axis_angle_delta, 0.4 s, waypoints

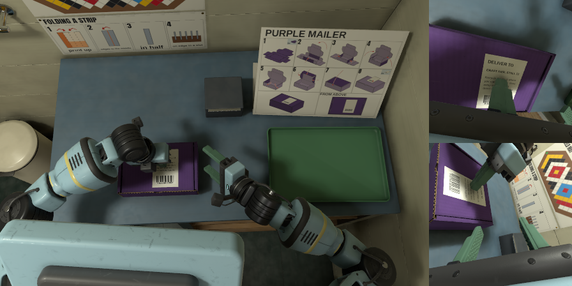R 519 -124 972, 69 62 -38, 49 -1 87, 66. L 533 13 908, 0 -24 -97, -2 -97 24, 0. Base. Camera 257 -141 1945, 30 0 -95, -4 -100 -1

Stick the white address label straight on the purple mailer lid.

right position: -0.1 0.0 0.0; rotation: -0.62 -0.01 0.79 0.5
left position: -2.7 0.1 -0.1; rotation: -0.82 -0.54 0.18 0.5; gripper: 0.0
base: 0.0 0.0 0.0
